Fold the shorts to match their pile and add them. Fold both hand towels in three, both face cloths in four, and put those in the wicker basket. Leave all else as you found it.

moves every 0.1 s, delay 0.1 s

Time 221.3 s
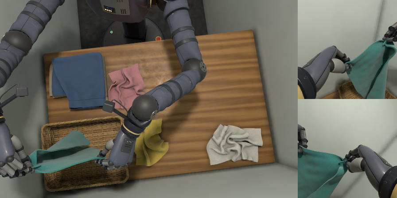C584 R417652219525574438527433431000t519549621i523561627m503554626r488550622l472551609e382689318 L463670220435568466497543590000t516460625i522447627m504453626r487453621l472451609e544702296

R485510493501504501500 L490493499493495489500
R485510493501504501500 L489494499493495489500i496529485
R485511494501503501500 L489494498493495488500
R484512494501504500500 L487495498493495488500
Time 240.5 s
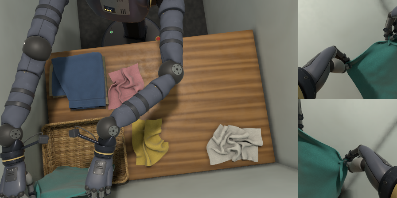C584 R407682187513567427512426434000t520549621i524561627m506555627r488548621l472551609e401689314 L456682192481566428505574567000t517460625i522446627m504453626r487453621l472451609e522698294

hold
hold
hold
hold
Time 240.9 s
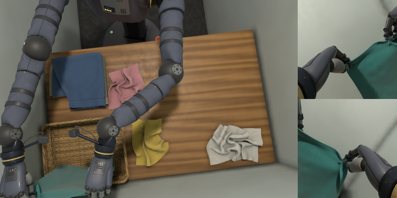C584 R407682187513567427512426434000t520549621i524561627m506555627r488548621l472551609e401689314 L456682192481566428505574567000t517460625i522446627m504453626r487453621l472451609e522698294

hold
hold
R499503501501500500500 L502502501501500500500
R498507501502500500500 L502504502503500500500
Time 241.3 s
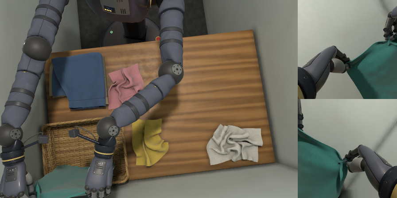C584 R407682187513567427512426434000t520549621i524561627m506555627r488548621l472551609e401689314 L455682192481566428505574567000t517460625i522446627m504453626r487453621l472451609e522698294

R497511503503501501500 L502508504504500500500
R497515506504501501500e474522499 L501511506504500500500
R497518508506500501500e476518502 L501513508506500500500e507500500
R497518510508500501500e481513504 L501512510508499499500
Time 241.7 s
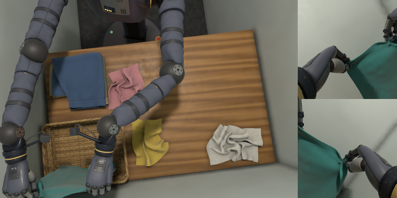C584 R406688189512571431513430430000t520549621i524561627m506555627r488548621l472551609e395695313 L455686194481570431505571571000t517460625i522446627m504453626r487453621l472451609e523699294

R497515513508500501500 L502511512509499499500
R497514515508500502500 L502512514509500500500
R496513515508500502500 L501511515508500500500
R496512515508501501500 L501512515508500499500
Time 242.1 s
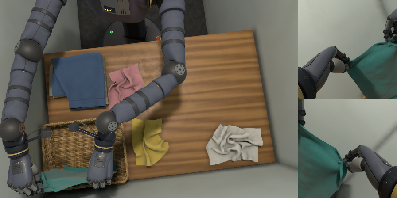C584 R406694194511579439515438423000t520549621i524561627m506555627r488548621l472551609e387701315 L455691200482578440506562579000t516460625i522446627m504453626r487453621l472451609e524699294

R496512516508501501500 L501512515508500499500
R496512516507500502500 L501511515508500500500
R496511516507500502500 L501511516507500500500
R496512516507500501500 L501512516507500499500
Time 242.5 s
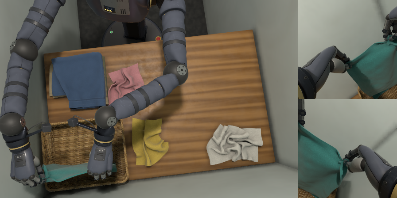C584 R405699201509585448515447417000t520549621i524561627m506555627r488548621l472551609e381704317 L454696207482584449506553585000t516460625i522446627m504453626r487453621l472451609e526700294

R496512516507500501500 L501513515507499499500
R496512515508501502500 L500512515508499500500
R496512515508501502500 L500512515508500500500
R497513516508500501500 L501512515508500499500
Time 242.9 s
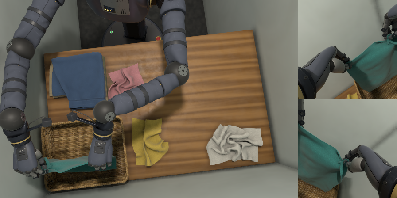C584 R404704208507590456516456412000t520549621i524561627m506555627r488548621l472551609e376706319 L453702214483589457506544589000t516460625i522446627m504453626r487453621l472451609e528702294

R497513516508500501500 L502512515508500499500
R496513515508500502500 L501512515508500500500e504500500
R496513515508500502500 L500513515508500500500
R496513515508501502500 L501512515508500499500
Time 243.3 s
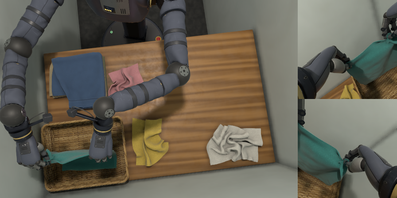C584 R404710215506594466517466408000t520549621i524561627m506555627r488548621l472551609e372708321 L452707220483593467507535594000t516460625i522446627m504453626r487453621l472451609e529703294

R496513515507501502500 L501513515508500499500
R496513516507500502500e490499505 L501512515508499499500
R494514516508500501500e490499506 L500512515508499499500
R489511516507501501500e493501504 L495512517507500499500
